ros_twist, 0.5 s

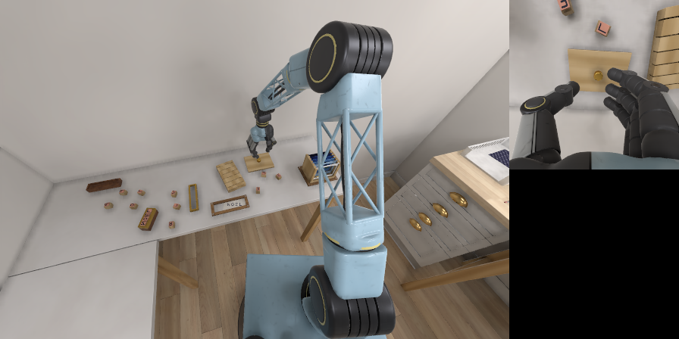R 735 189 104, 2 0 -100, -29 96 0, 46, tips 0 -39 176, 30 31 178, 0 31 179, -30 31 178. Camera 16 206 825, 63 2 -78, 3 -100 0

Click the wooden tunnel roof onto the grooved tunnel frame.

twist: {linear: {x: 0.003, y: 0.007, z: -0.060}, angular: {x: -0.01, y: 0.03, z: 0.00}}
gripper: {position: 0.042}
thumb: {thumb_x: 0.000, thumb_y: 0.010, thumb_z: 0.000}
index: {index_x: 0.000, index_y: 0.000, index_z: 0.000}
middle: {middle_x: 0.000, middle_y: 0.000, middle_z: 0.000}
ring: {ring_x: 0.000, ring_y: 0.000, ring_z: 0.000}
